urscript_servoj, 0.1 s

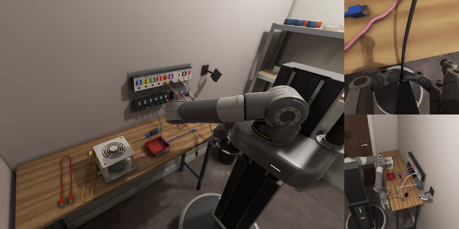R joints 52 106 -53 133 -4 -96 -156, -122 -330 795, -4 -32 -95, -97 23 -4, 5, tips 0 -16 156, 30 105 172, 0 13 159, -30 105 172. Torso joints 919. Base. Camera 655 163 1562, -52 -66 -55, -81 58 7
servoj([0.9041, 1.8562, -0.9254, 2.3149, -0.0732, -1.6676, -2.7221])
rq_move(246)
set_thumb([0.000, -0.016, 0.156])
set_index([0.030, 0.105, 0.172])
set_middle([0.000, 0.013, 0.159])
set_ring([-0.030, 0.105, 0.172])
set_torso([0.919])
set_base([0.000, 0.000, 0.0000])

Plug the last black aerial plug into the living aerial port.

servoj([0.8977, 1.8441, -0.9811, 2.3667, -0.0896, -1.7445, -2.6654])
rq_move(255)
set_thumb([0.000, 0.001, 0.146])
set_index([0.030, 0.100, 0.174])
set_middle([0.000, -0.017, 0.138])
set_ring([-0.030, 0.103, 0.173])
set_base([0.000, 0.000, 0.0004])
